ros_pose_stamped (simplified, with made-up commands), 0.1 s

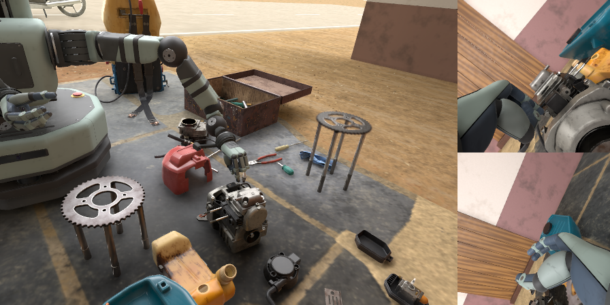R 473 110 422, 48 83 29, 86 -37 -37, 34, tips 13 16 105, 19 63 105, 6 62 105, -9 34 55. L 544 537 158, 58 -2 -82, -82 3 -58, 0, tips 18 -37 68, 14 -40 105, 5 -37 62, -8 -34 56. Camera 1103 146 646, -73 46 -51, 50 86 6
right_pose: {position: {x: 0.4728, y: 0.1103, z: 0.4224}, orientation: {x: -0.564, y: -0.192, z: -0.604, w: 0.529}}
right_gripper: {position: 0.0337}
right_thumb: {thumb_x: 0.0125, thumb_y: 0.0162, thumb_z: 0.1047}
right_index: {index_x: 0.0194, index_y: 0.0627, index_z: 0.1052}
right_middle: {middle_x: 0.0056, middle_y: 0.0624, middle_z: 0.1052}
right_ring: {ring_x: -0.0085, ring_y: 0.0339, ring_z: 0.0552}
left_pose: {position: {x: 0.5444, y: 0.5366, z: 0.1584}, orientation: {x: -0.661, y: 0.686, z: -0.216, w: 0.212}}
left_gripper: {position: 0.0000}
left_thumb: {thumb_x: 0.0175, thumb_y: -0.0372, thumb_z: 0.0675}
left_index: {index_x: 0.0144, index_y: -0.0401, index_z: 0.1046}
left_middle: {middle_x: 0.0052, middle_y: -0.0365, middle_z: 0.0623}
left_ring: {ring_x: -0.0083, ring_y: -0.0337, ring_z: 0.0557}

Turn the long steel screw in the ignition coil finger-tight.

right_pose: {position: {x: 0.4728, y: 0.1104, z: 0.4222}, orientation: {x: -0.565, y: -0.193, z: -0.603, w: 0.529}}
right_gripper: {position: 0.0335}
right_thumb: {thumb_x: 0.0122, thumb_y: 0.0156, thumb_z: 0.1047}
right_index: {index_x: 0.0194, index_y: 0.0625, index_z: 0.1051}
right_middle: {middle_x: 0.0056, middle_y: 0.0623, middle_z: 0.1052}
right_ring: {ring_x: -0.0085, ring_y: 0.0339, ring_z: 0.0546}
left_pose: {position: {x: 0.5440, y: 0.5401, z: 0.1576}, orientation: {x: -0.661, y: 0.686, z: -0.216, w: 0.212}}
left_thumb: {thumb_x: 0.0178, thumb_y: -0.0375, thumb_z: 0.0675}
left_index: {index_x: 0.0141, index_y: -0.0399, index_z: 0.1048}
left_middle: {middle_x: 0.0052, middle_y: -0.0365, middle_z: 0.0622}
left_ring: {ring_x: -0.0082, ring_y: -0.0337, ring_z: 0.0556}
